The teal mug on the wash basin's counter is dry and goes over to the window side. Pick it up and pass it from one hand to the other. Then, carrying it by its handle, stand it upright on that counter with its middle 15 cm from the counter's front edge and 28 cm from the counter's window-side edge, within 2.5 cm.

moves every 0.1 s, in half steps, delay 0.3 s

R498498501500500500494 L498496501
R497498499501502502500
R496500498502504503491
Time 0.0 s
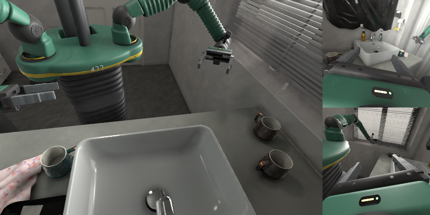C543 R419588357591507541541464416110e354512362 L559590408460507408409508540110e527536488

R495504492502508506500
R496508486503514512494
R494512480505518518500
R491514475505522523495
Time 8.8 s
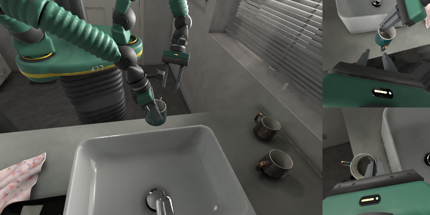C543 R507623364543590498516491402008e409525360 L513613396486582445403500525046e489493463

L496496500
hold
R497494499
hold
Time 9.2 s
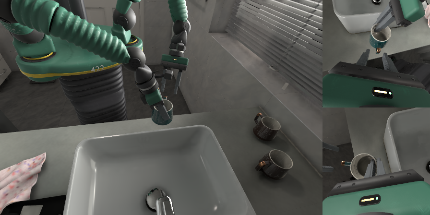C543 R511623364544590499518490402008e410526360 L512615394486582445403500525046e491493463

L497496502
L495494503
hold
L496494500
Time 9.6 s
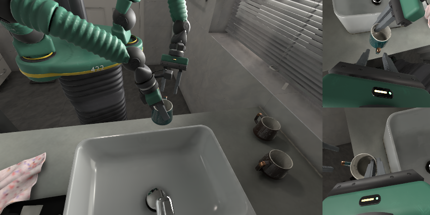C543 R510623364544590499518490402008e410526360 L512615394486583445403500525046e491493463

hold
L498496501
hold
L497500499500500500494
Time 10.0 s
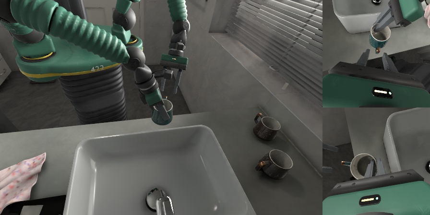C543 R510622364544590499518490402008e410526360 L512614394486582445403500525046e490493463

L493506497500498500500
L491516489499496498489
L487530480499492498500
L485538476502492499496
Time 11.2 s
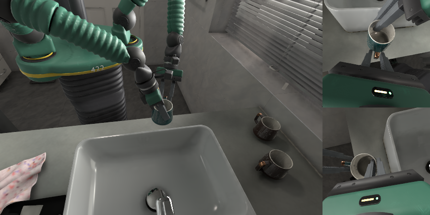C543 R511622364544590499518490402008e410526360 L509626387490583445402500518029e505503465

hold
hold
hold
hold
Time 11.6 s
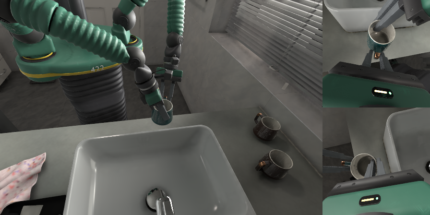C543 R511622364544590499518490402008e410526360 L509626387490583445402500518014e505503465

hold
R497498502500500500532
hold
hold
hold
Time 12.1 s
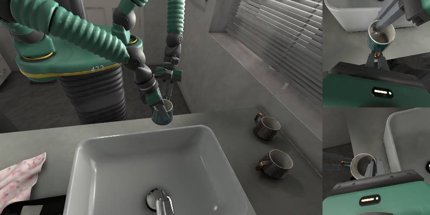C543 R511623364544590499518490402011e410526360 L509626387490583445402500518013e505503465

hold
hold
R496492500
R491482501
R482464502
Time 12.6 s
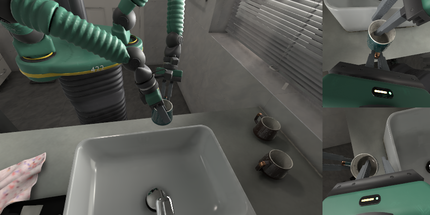C543 R510623364544590499518490402040e410526360 L509626387491583445402500518013e505503465

R471442502
R462428500
R459424503
R466436503e462464510
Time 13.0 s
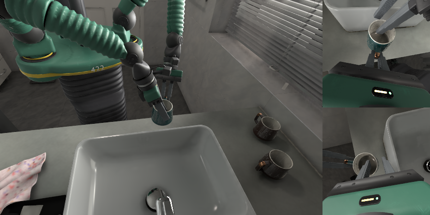C543 R508616364544590499517490402040e406522361 L509626387490583445402500518013e505503465

R475456502
R487474501
hold
hold
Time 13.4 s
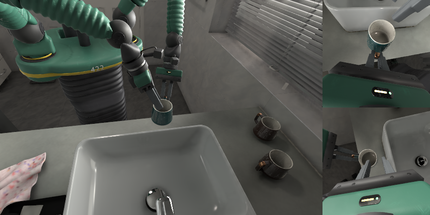C543 R501603365545589499517490402040e397514363 L509626387491583445402500518013e505503465

hold
hold
L506494501498498501500
L517494501498492501500
L536496501497484499500
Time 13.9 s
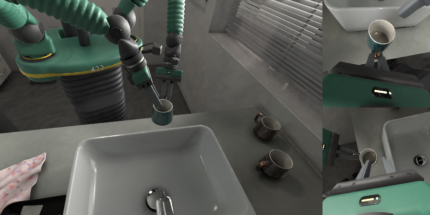C543 R501602364544590499518490402040e397514363 L509626387491583445402500518013e505503465

L554494503497476499500
L573492506497468499500
L583492507499464498500e527526542
L594492509497464499500e523524533
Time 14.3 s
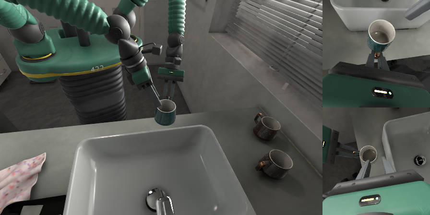C543 R501602364544590499518490402040e397514363 L515626387495583444400500509013e507504467

L598494513497466499500e512512507
L605496512497468499500e503500475
L606498506499470498500e498496449
L603504491499472498500e505508437
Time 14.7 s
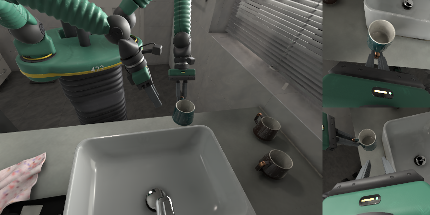C543 R501602364544590499518490402040e397514363 L533626389509583445401500484013e511508473

L601510476499472498500e515522431
L597518462499474498500e518534424
L591520456501478497500e518542420
L572524461501484497500
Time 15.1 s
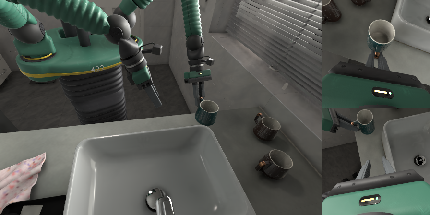C543 R501602364544590499518490402040e397514363 L555629389520583447407499463013e513510460

L552526469499488498500
L529526482498492497500
L512524492498496497500
L502516499
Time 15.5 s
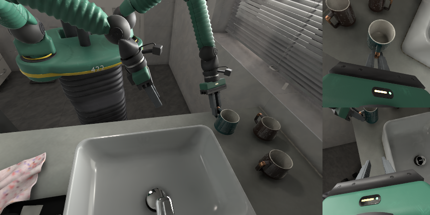C543 R501602364544590499518490402040e397514363 L572635381527583452413500450013e516519445

L498508501
L497502499
hold
hold
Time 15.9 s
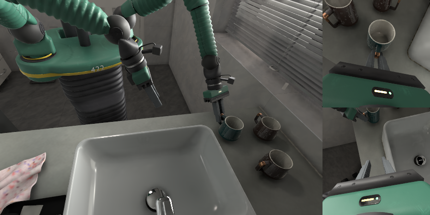C543 R501602364544590499518490402040e397514363 L575641379530583452415500448013e521524448

L498496501
hold
hold
hold
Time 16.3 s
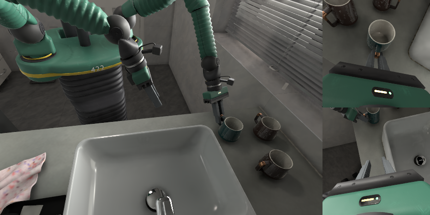C543 R501602364544590499518490402040e397514363 L575642379530583452415500448013e522525449

L497494502500500500533
hold
hold
hold
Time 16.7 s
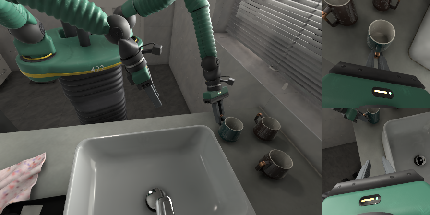C543 R501602364544590499518490402040e397514363 L575642379529583452415500448020e521525449

hold
hold
L497492502
L493484507
L487468513
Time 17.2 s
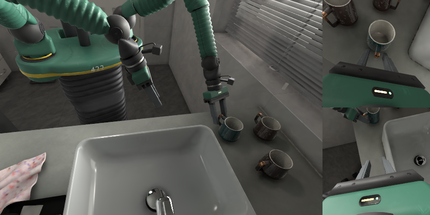C543 R501602364544590499518490402040e397514363 L575642379529583452415500448046e521525448

L483448522
L479434527
L477430531
L479438527
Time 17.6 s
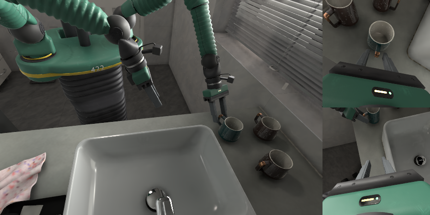C543 R501602364544590499518490402040e397514363 L574638381530582452415500448046e517519449

L484454520
L489474512
hold
L497496502
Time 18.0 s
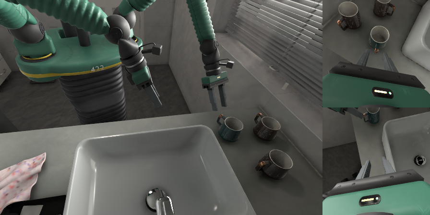C543 R500602364544590499518490402040e397514363 L571624387530582452415500448046e508508449

hold
hold
hold
hold
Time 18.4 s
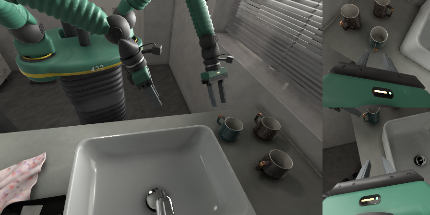C543 R501602364544590499518490402040e397514363 L570622387529582452415500448046e507507449

hold
hold
hold
hold
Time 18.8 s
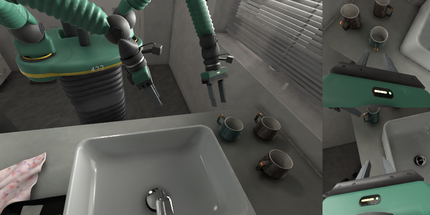C543 R501602364544590499518490402040e397514363 L570622387529582452415500448046e507507449

hold
hold
hold
hold
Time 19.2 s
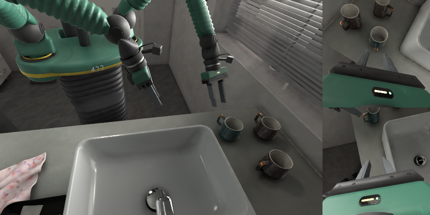C543 R501602364544590499518490402040e397514363 L570622387529583452415500448046e507507449

done
